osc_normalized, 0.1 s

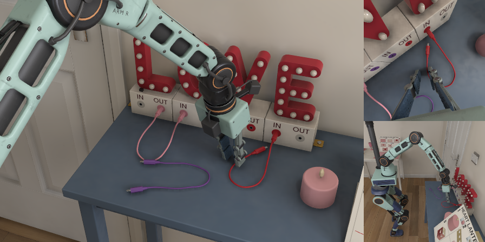R 579 -303 24, 24 -13 -96, -48 -88 -1, 24. Camera -287 -421 817, 75 20 -62, 24 -97 -3

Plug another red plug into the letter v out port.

[0.000, 0.040, 0.000, 0.000, 0.000, 0.000, 0.65]
